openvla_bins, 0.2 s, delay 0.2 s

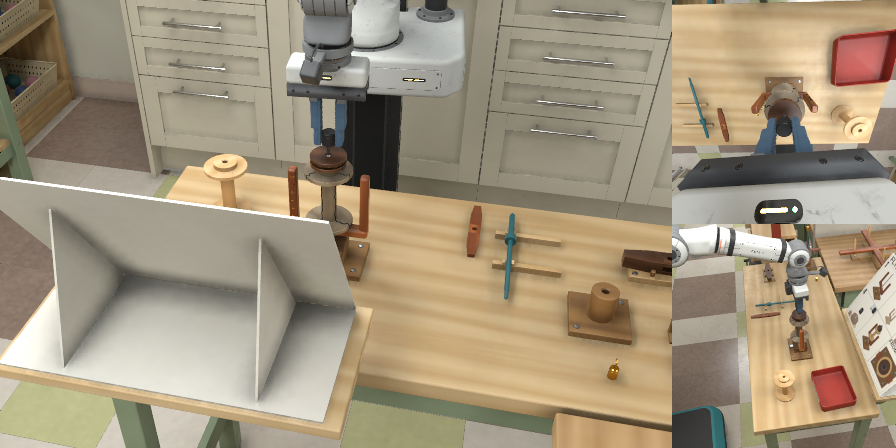R -10 -130 1134, 0 79 61, -99 -9 12, 21. Camera 830, 0 -79 -61

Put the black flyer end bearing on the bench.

154 132 125 128 137 135 0
